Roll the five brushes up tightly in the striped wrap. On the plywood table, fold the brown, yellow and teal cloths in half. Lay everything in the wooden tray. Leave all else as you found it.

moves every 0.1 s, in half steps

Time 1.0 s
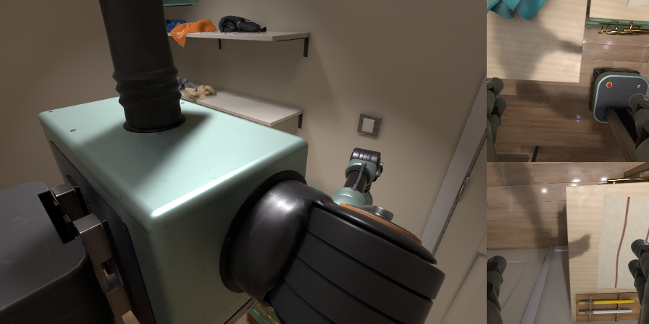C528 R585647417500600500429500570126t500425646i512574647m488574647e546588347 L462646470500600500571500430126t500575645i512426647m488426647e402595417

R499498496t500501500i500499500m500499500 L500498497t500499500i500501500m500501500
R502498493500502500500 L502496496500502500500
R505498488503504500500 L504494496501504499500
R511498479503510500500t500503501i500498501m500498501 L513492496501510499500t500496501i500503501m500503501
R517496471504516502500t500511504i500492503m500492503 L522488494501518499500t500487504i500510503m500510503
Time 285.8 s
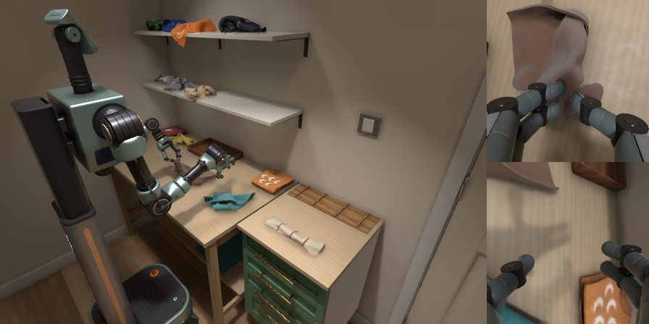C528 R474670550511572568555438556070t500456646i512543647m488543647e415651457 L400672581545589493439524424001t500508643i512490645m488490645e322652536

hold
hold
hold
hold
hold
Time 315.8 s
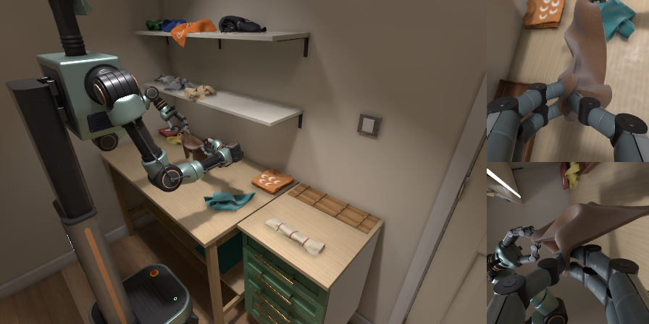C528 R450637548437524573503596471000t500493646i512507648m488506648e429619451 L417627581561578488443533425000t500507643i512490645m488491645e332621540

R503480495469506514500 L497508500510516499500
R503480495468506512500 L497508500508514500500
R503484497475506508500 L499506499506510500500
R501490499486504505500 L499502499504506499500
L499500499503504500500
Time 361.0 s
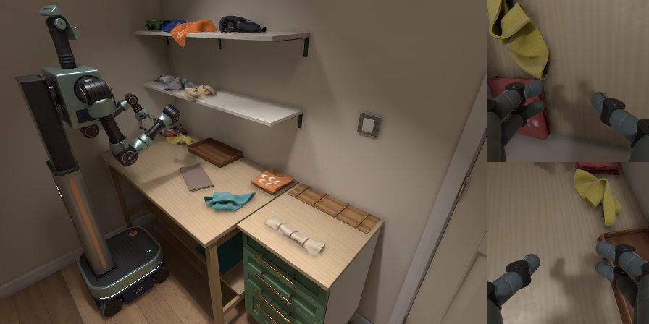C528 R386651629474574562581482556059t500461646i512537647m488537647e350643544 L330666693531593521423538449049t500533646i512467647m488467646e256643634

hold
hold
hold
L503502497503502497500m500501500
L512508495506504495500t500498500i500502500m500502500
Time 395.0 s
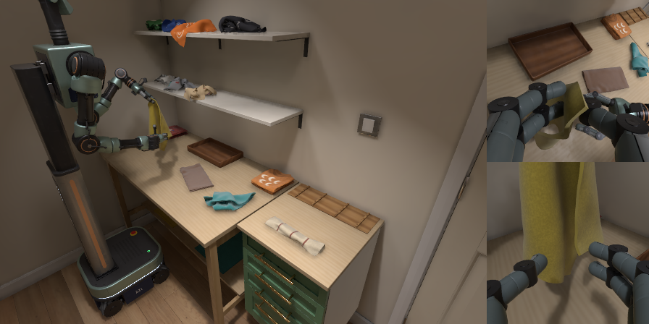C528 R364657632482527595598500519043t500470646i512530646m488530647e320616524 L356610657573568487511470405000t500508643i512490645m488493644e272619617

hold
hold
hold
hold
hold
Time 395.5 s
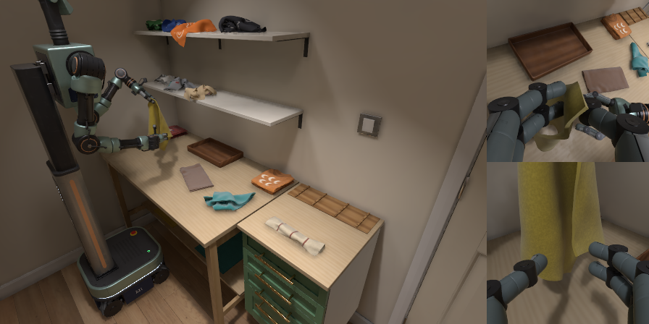C528 R364657632482527595598500519043t500470646i512530646m488530647e320616524 L356610657573568487511470405000t500508643i512490645m488493644e272619617

hold
hold
hold
hold
hold
hold
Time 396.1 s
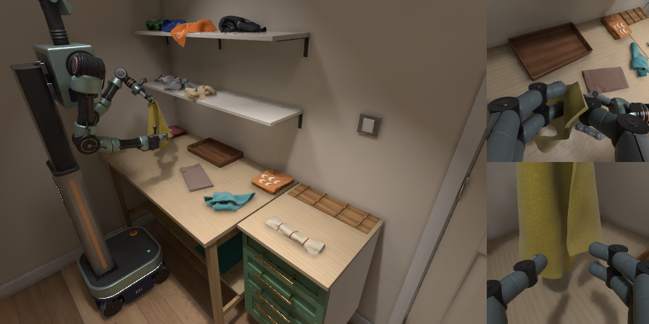C528 R364657632482527595598500519043t500470646i512530646m488530647e320616524 L356610657573568487511470405000t500508643i512490645m488493644e272619617

R500498503502498496500i500499500m500499500
R501498507503498492500t500501500i500500501m500499500
R504498513504496486500t500505499i500497500m500497500
R506496519502494482500t500503500
R507496523504496483500t500506498i500495498m500495499
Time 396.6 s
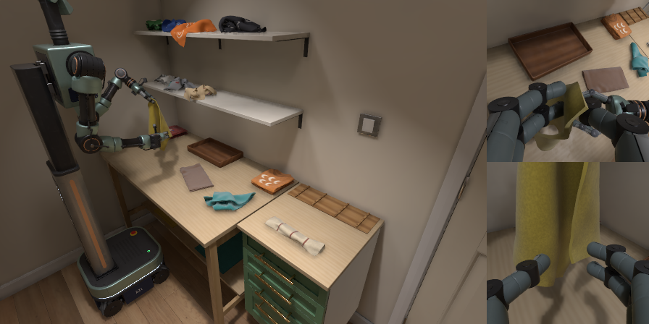C528 R364657635481526595597490522038t500473645i512528647m488528647e321617527 L356610657573568487511470405000t500508643i512490645m488493644e272619617

R508496525504496486500t500502500i500497500m500497500
R508496525t500505499i500496499m500497499
R508496525500500497500t500510497i500492498m500493498
R507496520t500500501i500500501m500499500
R506496516t500506499i500495500m500495500
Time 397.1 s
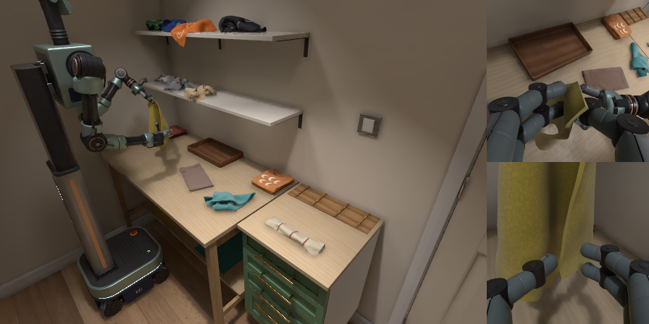C528 R367656642482526595596483523025t500480644i512522646m488522645e324618533 L356610657573568487511470405000t500508643i512490645m488493644e272619617

R505496509t500499502i500500502m500500502
R503498503t500503501i500496501m500497501
R500498500i500496501m500497501
R500498500t500503499i500497499m500497499
Rt500510496i500491497m500491497
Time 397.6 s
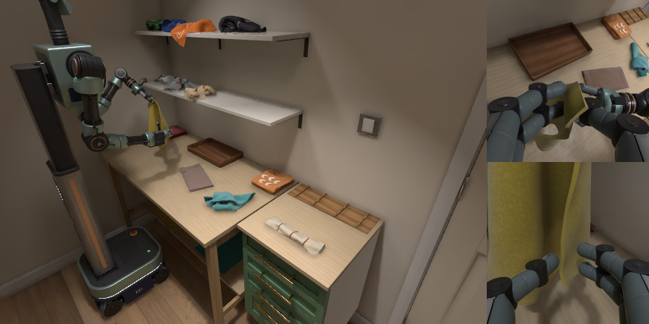C528 R368656644482526595596483523017t500483645i512517646m488518646e325618534 L356610657573568487511470405000t500508643i512490645m488493644e272619617

R500498500t500501500i500498500m500499500
Rt500507498i500493498m500494498
Rt500497502i500500501m500500501
Rt500504499i500496499m500497499
Rt500511495i500491497m500491497
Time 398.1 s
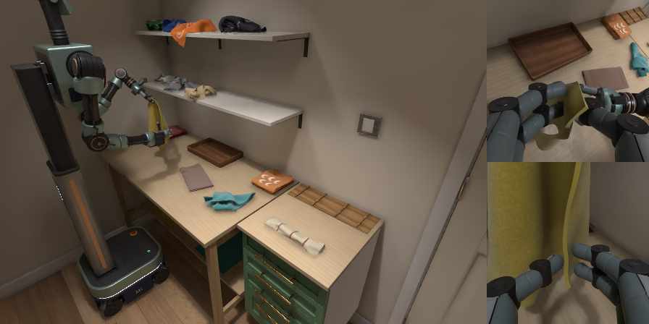C528 R368656644482526595596483523007t500488644i512512645m488513645e325618534 L356610657573568487511470405000t500508643i512490645m488493644e272619617

Rt500515494i500489496m500489496
Rt500519490i500485493m500485494
Ri500485493m500486494
R499498501t500516491
Rm500487495
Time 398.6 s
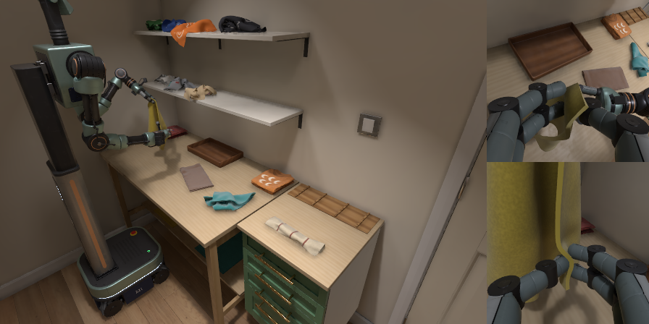C528 R368656644482526595596483523000t500494641i512508644m488508644e325618534 L356610657573568487511470405000t500508643i512490645m488493644e272619617

Rt500515492i500486494m500488495
hold
Rt500514493
Ri500487495m500489496
Rt500512494i500488495m500490496
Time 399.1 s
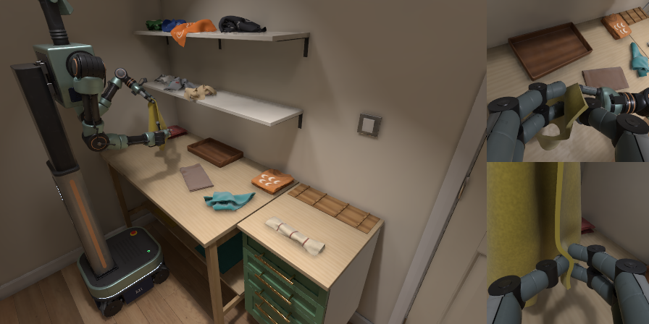C528 R368656644482526595596483523000t500494642i512508645m488508644e325618535 L356610657573568487511470405000t500508643i512490645m488493644e272619617

Rt500514493i500487494m500489495
Rt500517491i500484493m500486494
Rt500518490i500484492m500486493
Ri500483492m500485493
hold
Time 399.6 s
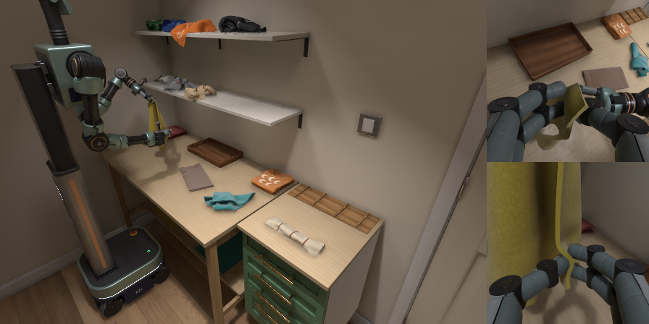C528 R368656644482526595596483523000t500494642i512508645m488507644e325618535 L356610657573568487511470405000t500508643i512490645m488493644e272619617

hold
hold
hold
hold
hold
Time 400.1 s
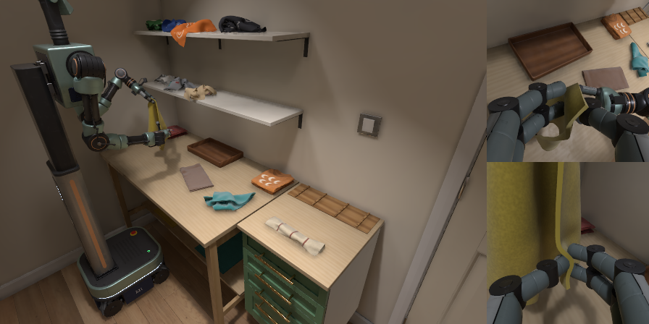C528 R368656644482526595596483523000t500495642i512508645m488507644e325618535 L356610657573568487511470405000t500508643i512490645m488493644e272619617

hold
hold
hold
hold
hold
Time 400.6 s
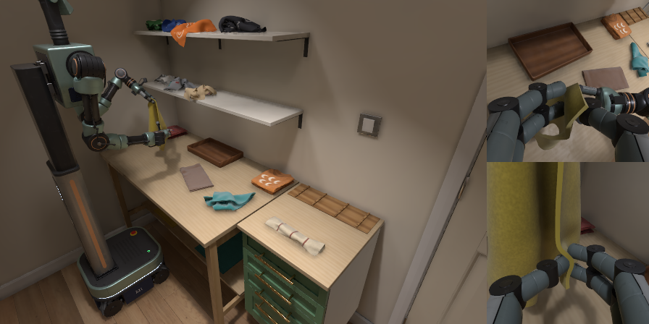C528 R368656644482526595596483523000t500495642i512508645m488507644e325618535 L356610657573568487511470405000t500508643i512490645m488493644e272619617

hold
Rt500518490
hold
hold
hold
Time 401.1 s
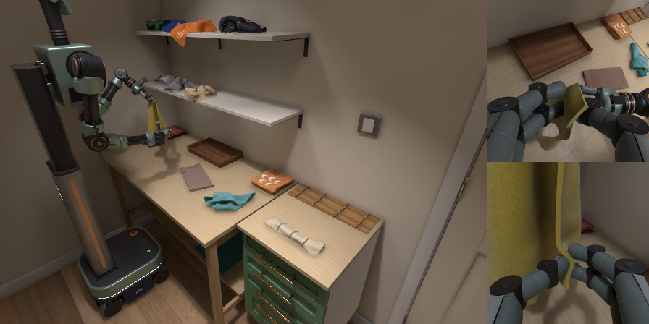C528 R368656644482526595596483523000t500495642i512508645m488507645e325618535 L356610657573568487511470405000t500508643i512490645m488493644e272619617

hold
hold
hold
hold
hold
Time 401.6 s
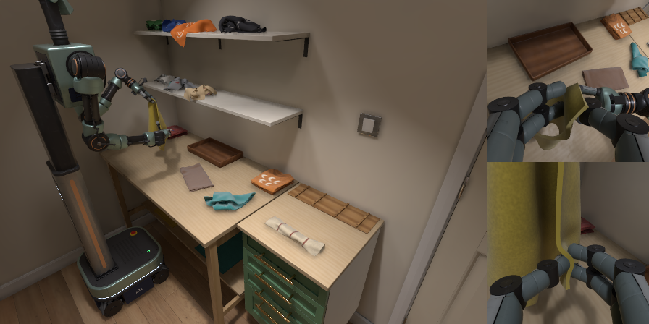C528 R368656644482526595596483523000t500495642i512508645m488507645e325618535 L356610657573568487511470405000t500508643i512490645m488493644e272619617

hold
hold
hold
hold
hold
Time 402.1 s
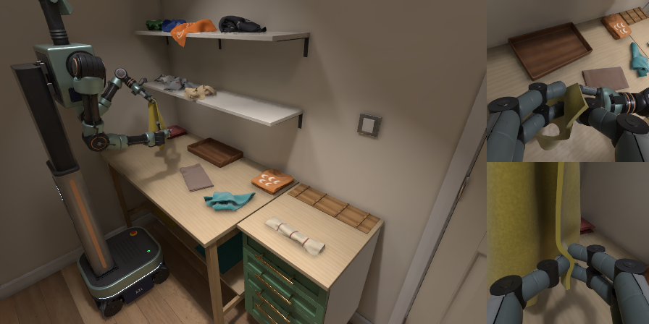C528 R368656644482526595596483523000t500495642i512508645m488507645e325618535 L356610657573568487511470405000t500508643i512490645m488493644e272619617

hold
hold
hold
hold
hold
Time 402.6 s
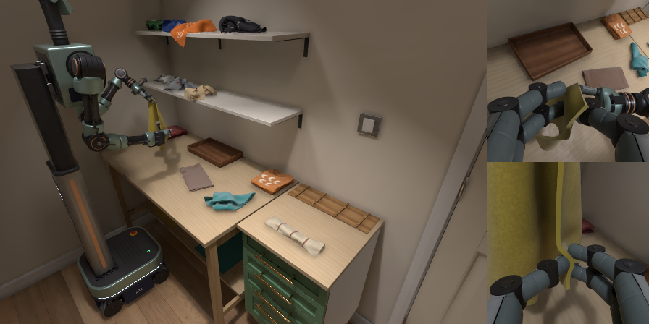C528 R368656644482526595596483523000t500495642i512508645m488507645e325618535 L356610657573568487511470405000t500508643i512490645m488493644e272619617

hold
hold
hold
hold
hold
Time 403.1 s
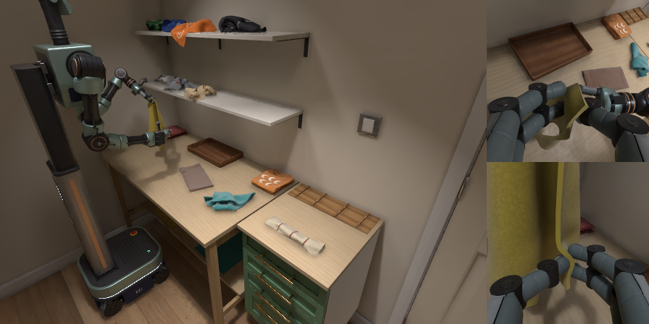C528 R368656644482526595596483523000t500495642i512508645m488507645e325618535 L356610657573568487511470405000t500508643i512490645m488493644e272619617

hold
hold
hold
hold
hold
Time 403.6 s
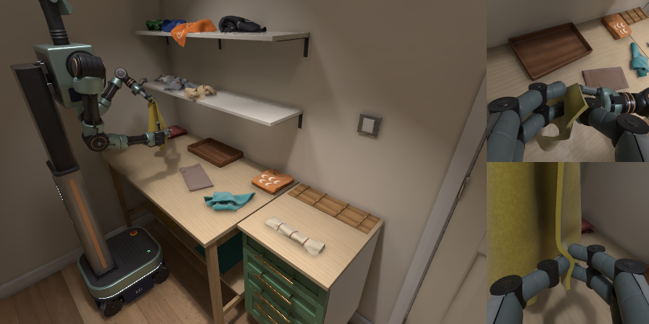C528 R368656644482526595596483523000t500495642i512508645m488507645e325618535 L356610657573568487511470405000t500508643i512490645m488493644e272619617

hold
hold
hold
R500498494497500500500 L496498498
R502496493496500501500 L496500498503502500500
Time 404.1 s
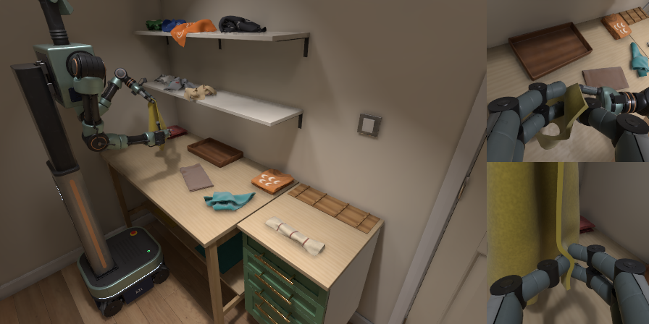C528 R368656644482527594596484523000t500495642i512508645m488507645e325618534 L355610657572568487511470405000t500508643i512490645m488493644e272619617

R503492489494500502500i500482492 L493502498507506499500
R505488485490502504500 L489502499511510498500
R508484479484504503500 L486504502516512497500
R510480475483504505500m500485493 L483506502519514497500
R511480474483502505500 L482508500519516497500
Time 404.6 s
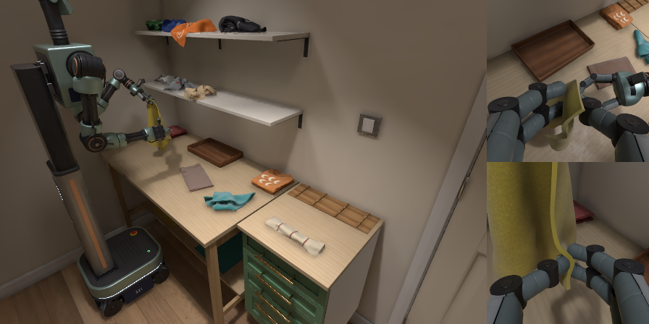C528 R371653639483538591597490523000t500495642i512508645m488507645e324618532 L352611658573568488500483401000t500508643i512490645m488493644e267619619

R513480475483502505500t500518489 L483506502519516497500
R513480475483502505500m500485492 L484508501520516498500
R511480477484500503500 L484508501520516498500
R510480475486500502500 L484508501519516497500
R510480475486500502500 L485510498517516498500
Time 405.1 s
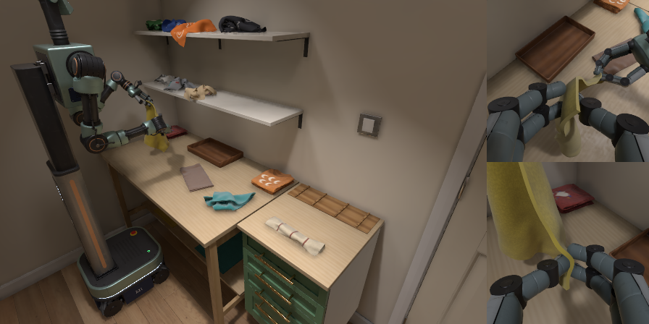C528 R374648632482551584597497523000t500495642i512507645m488507645e326618529 L348614658572568489484501401000t500508643i512490645m488493644e258620621

R508480476487500504500 L486512496518516500500
R510478478489500502500 L489512497518516500500
R510480478492500500500 L490512495518516500500
R508478479493500498500 L492512494518518500500
R505478479493498495500 L492512494518518500500
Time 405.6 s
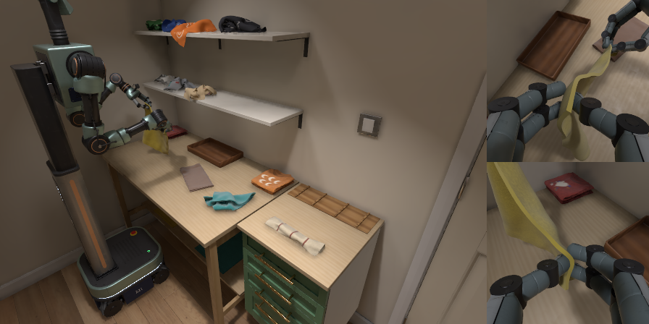C528 R377644627482558580597499522000t500495642i512507645m488507645e329618526 L346617658571570490471516406000t500508643i512490645m488493644e254620619

R505478479493494493500 L493514493517518501500
R507480481494492490500 L493514493517518501500
R508478482492488485500 L493516493517516501500
R505480482494486481500 L493516493517516501500
R504482483495486480500 L493514493516514499500
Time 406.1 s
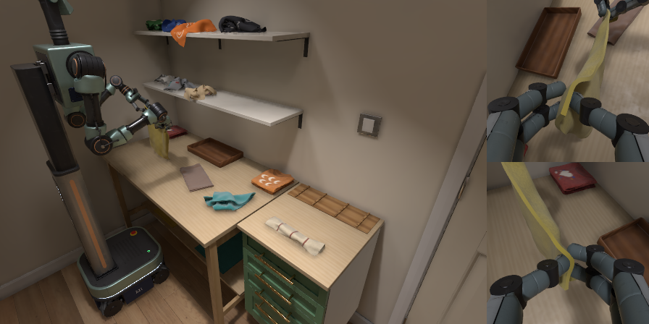C528 R379638621483565574594488532000t500495642i512507645m488507645e333619525 L344622656569572490455532417000t500508643i512490645m488493644e253620615

R504484486497486481500 L495512494514512501500
R502484487495484480500 L495512494511512501500
R502486490495484480500 L498512494510512502500
R500486492497486481500 L496512496510512502500
R500486492498486480500 L496510496510510499500
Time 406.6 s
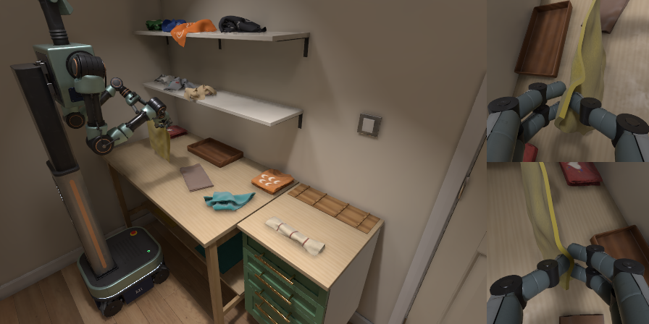C528 R380634619486571569585473545000t500495642i512508645m488507645e334619527 L344626655567574490446540426000t500508643i512490645m488493644e254619612

R500486492498484480500 L496510496510508499500
R499488490498484480500 L495508494508508500500
R500490492498484480500 L498508494508508500500
R499490493500484482500 L499510496508508500500
R500490494500486482500 L497510497507508502500
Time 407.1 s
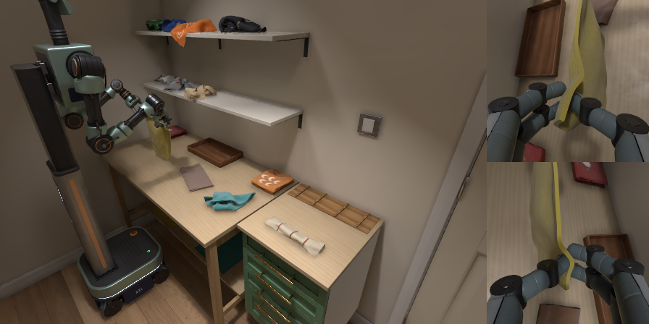C528 R380632617488574567572460557000t500495642i512508645m488507645e333619528 L343629654566574491441545433000t500508643i512490645m488493644e254619608

R499490496499488484500 L497508497506508500500
R497492497499490487500 L497506497
R499494496500492492500 L497502497503504500500
R499496496500496494500 L497500497
hold
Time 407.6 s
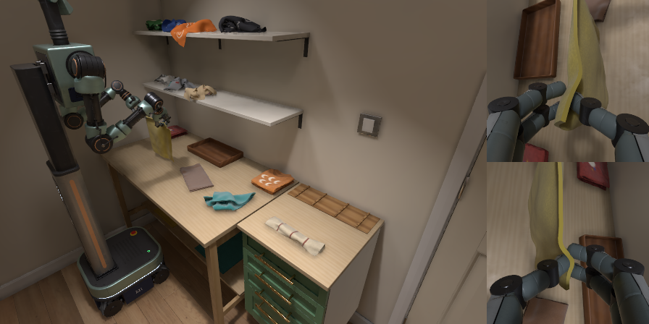C528 R380631616491575566562453562000t500495642i512508645m488507645e331619530 L343631654565575490437547438000t500508643i512490645m488493644e254619608

hold
hold
hold
hold
hold
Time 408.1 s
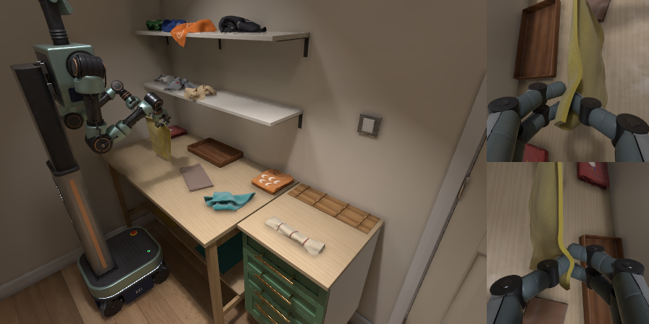C528 R380631616491575565562453562000t500495642i512508645m488507645e331619530 L343631654565575490437547437000t500508643i512490645m488493644e254619608

hold
hold
hold
hold
hold
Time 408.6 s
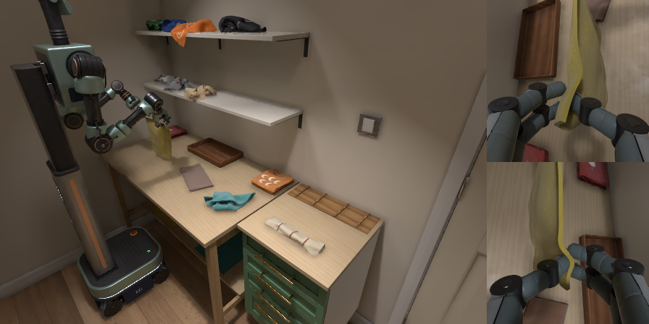C528 R380631616491575566562453562000t500495642i512508645m488507645e331619530 L343631654565575490437547437000t500508643i512490645m488493644e254619608

hold
hold
hold
hold
hold
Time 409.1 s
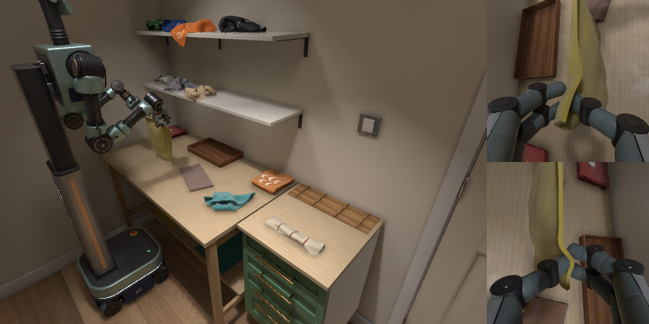C528 R381631616491575566562453562000t500495642i512508645m488507645e331619530 L343631654565575490437547437000t500508643i512490645m488493644e254619608

hold
hold
hold
hold
hold
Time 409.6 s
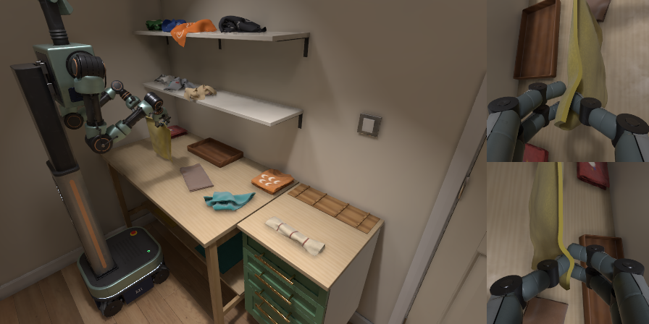C528 R381631616491575565562453562000t500495642i512508645m488507645e331619530 L343631654565575490437547437000t500508643i512490645m488493644e254619608

R496498496 L496498496
R491500492500498503500 L492500491
R485502486 L487502485497502500500
R483504481498498504500 L481504482496502501500
R479508479498498507500 L477508480494502502500
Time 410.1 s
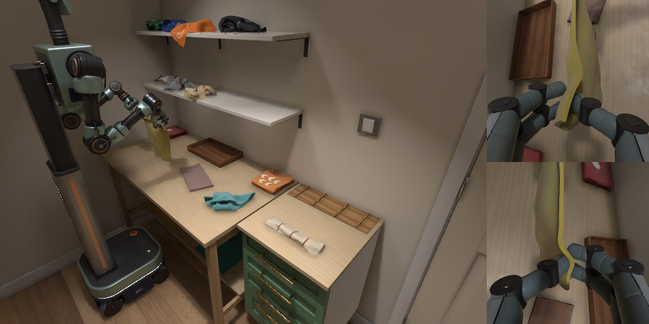C528 R378631614489575565563455563000t500495642i512508645m488507645e330619527 L341632651565575488437545437000t500508643i512490645m488493644e251619606

R479514479498500507500 L479514479494502502500
R487522485495500507500 L487522485493500504500
R495526494495500507500 L496526496493500507500
R508528506494500505500 L507528507495500507500
R515526514494500502500 L513526515497500505500
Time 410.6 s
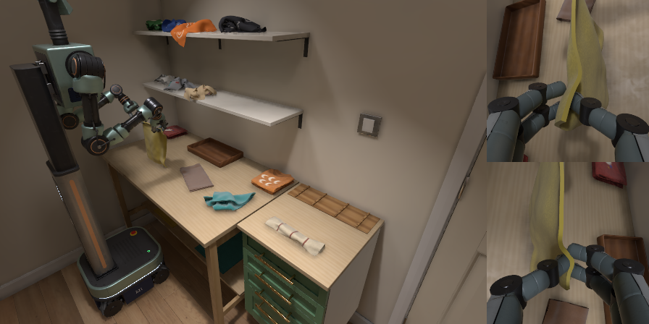C528 R376638611484577562565461565000t500495642i512508645m488507645e330618524 L338638649562577484435539435000t500508643i512490645m488493644e248618606

R517524517494500502500 L517524517498498504500
R517522517496500501500 L517524517500498506500
R517522517497502500500 L517522517
R517522517497502500500 L516520518500500503500
R519522518497500500500 L516522518500500503500
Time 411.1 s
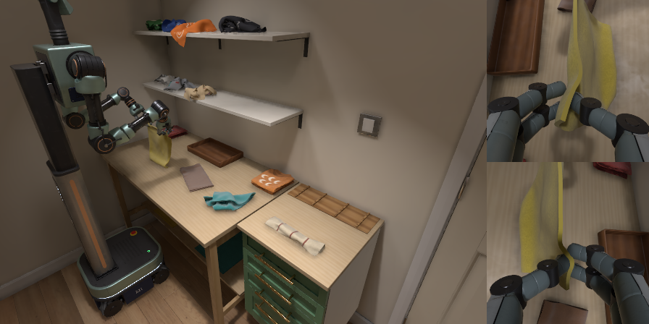C528 R381645617483579559566465566000t500495642i512508645m488507645e334619530 L344645655559579483433535434000t500508643i512490645m488493644e255619610

R517522519497500500500 L517522519500500503500
R519522518497500500500 L519522518500498503500
R517522517497502500500 L517522517500498503500
R516522515497502500500 L516524515
R515524516 L516524515500500503500
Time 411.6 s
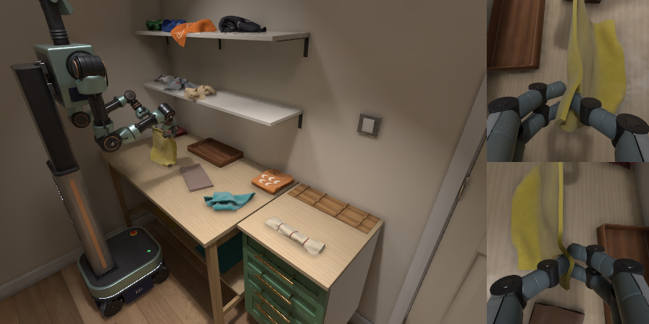C528 R386652622483581557567467567000t500495642i512508645m488507645e339620535 L349652660557581483433533433000t500508643i512490645m488493644e260620614

R517522517497500500500 L515522516
R516524515 L517522517501498501500
R516524515497502500500 L517524517501498504500
R517524517497502500500 L517524517
R517522517497500500500 L516522515
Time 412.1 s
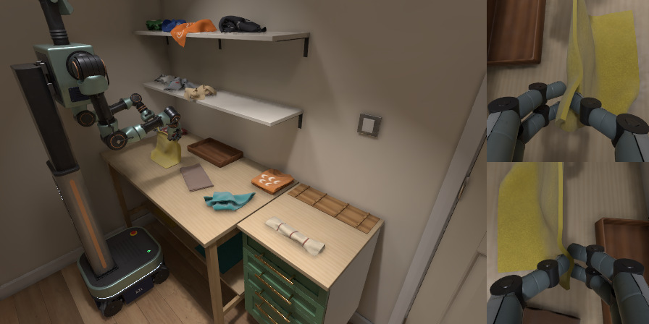C528 R391659627483582555567469567000t500495642i512507645m488507645e344619540 L354659664555582483433531433000t500508643i512490645m488493644e266620618

R516522515497500500500 L515522516500500503500
R516522515497502500500 L515522516501498504500
R517524517496502498500 L516524518501498504500
R516524515 L517524517
R515522516497500500500 L516524515500500503500
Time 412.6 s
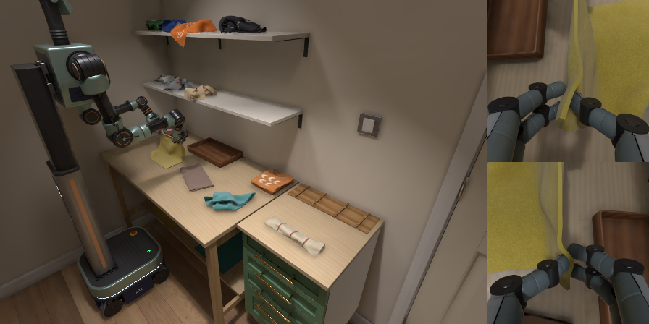C528 R396666632484584552568471568000t500495642i512507645m488507645e349618545 L359666670552584483432529432000t500508643i512490645m488493644e271619623

R513520515497500500500 L513520515501500504500
R513516512497500500500 L512516513
R508512506 L507512507501498501500
R505506503499502499500 L504506504
hold
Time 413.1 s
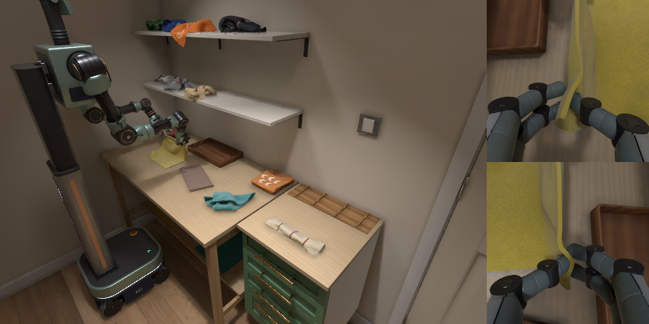C528 R399670635484585550568472568000t500495642i512507645m488507645e352617549 L362670672551585484432528432000t500508643i512490645m488493644e275618626

L499498499
hold
hold
hold
R501498501501500499500 L501498501
R505498503503500497500 L505498503501500499500
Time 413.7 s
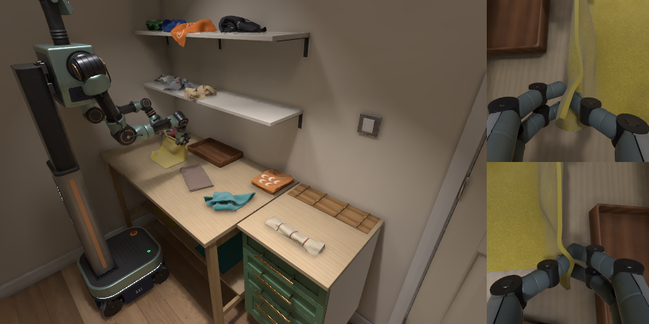C528 R399670635485585551568472568000t500495642i512507645m488507645e352617549 L362670673551585484432528432000t500508643i512490645m488493644e275618626

R511498506504500496500 L511498506506500495500
R516496509507500493500 L515496511507500493500
R518496511509500492500 L516496512509500492500
R518496511508500491500 L519496512508500491500
R518498511508500491500 L518498511508500491500
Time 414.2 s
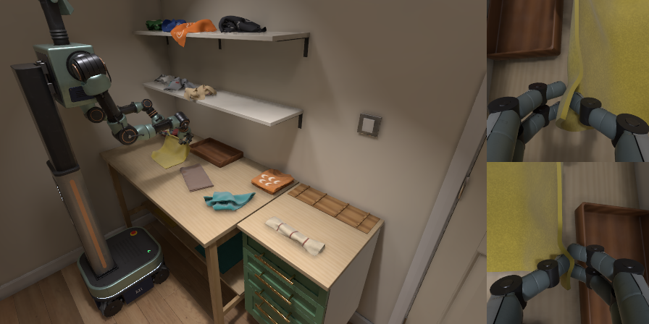C528 R404670638491582556566463566000t500495642i512507645m488507645e354617549 L367670676556582490434537434000t500508643i512490645m488493644e276617627

R518498514509500492500 L518496514509500492500
R519496512509500492500 L516496512509500492500
R518496511508500491500 L518496511509500492500
R518496511508500491500 L518498511509500492500
R518496511509500492500 L516498512509500492500
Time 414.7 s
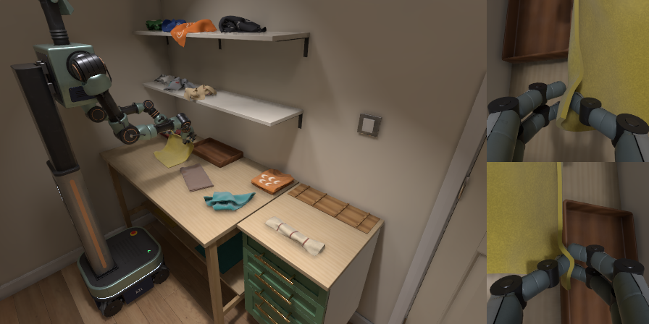C528 R410669642497578562562453562000t500495642i512507645m488507645e355617549 L372670680562578496437547438000t500508643i512490645m488493644e278617627

R514498509506500495500 L514498509506500492500
R507498505504500496500 L507498505
L501496501501500499500
hold
R499498499
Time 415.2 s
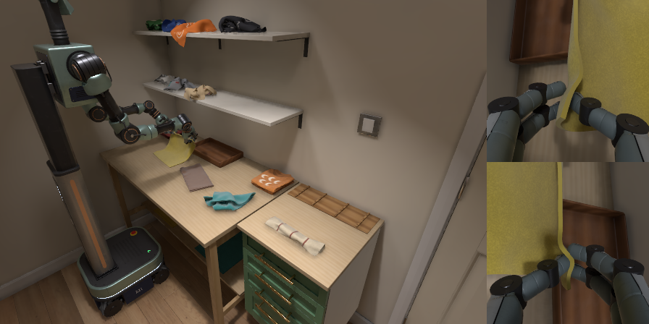C528 R411669644498576564561450561000t500495642i512507645m488507645e356617549 L374670681564577498439550439000t500508643i512490645m488493644e279617628

L499498499
R499498499
R496498496499500501500 L496498496
R491498492497500503500 L491498492497500503500
R482498486496500504500 L482498486495500507500
R476498479491500505500 L474498480494500508500
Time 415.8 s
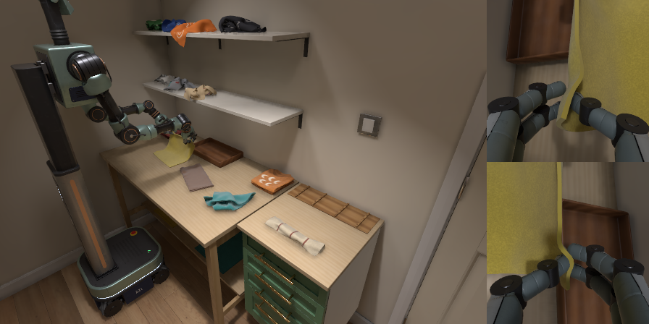C528 R410670642497578563562452562000t500495642i512507645m488507645e355617549 L372670680562578496437547438000t500508643i512490645m488493644e278617627

R473500476491500505500 L473500476494498508500
R473500476493502507500 L474502477495498507500
R474502477493500507500 L474502477495500507500
R474504480493500504500 L473504479497502508500
R474506480493498501500 L473506479498502507500
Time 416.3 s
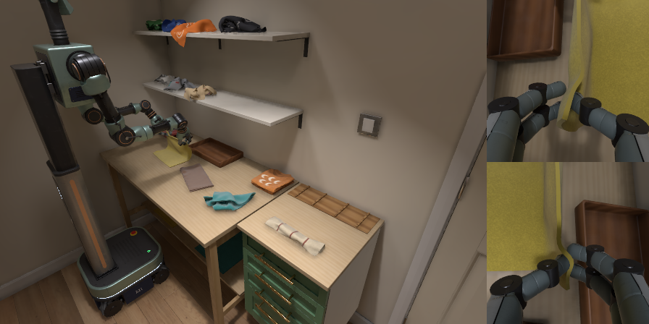C528 R403671636493582557565460565000t500495642i512507645m488507645e350618546 L365671674557582493435540436000t500508643i512490645m488493644e274618622

R476508479494496500500 L476508479500504506500
R474510477496494501500 L476510479500506506500
R476512479497494500500 L477512480501506504500
R484510485497496497500 L482510486
R489506491499496499500 L488506489501502501500
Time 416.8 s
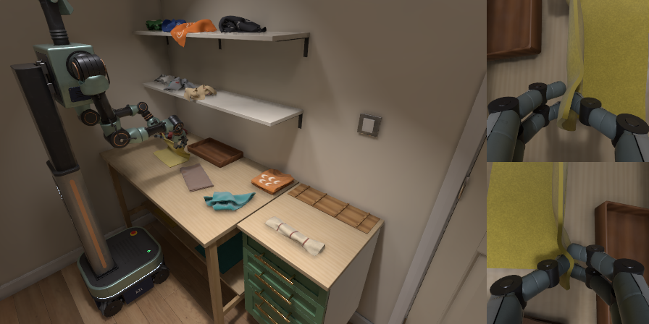C528 R397674631492584553562463569000t500495642i512507645m488507645e345619544 L359674668553584491431537438000t500508643i512490645m488493644e271619618

hold
L499500499500502500500
hold
hold
hold
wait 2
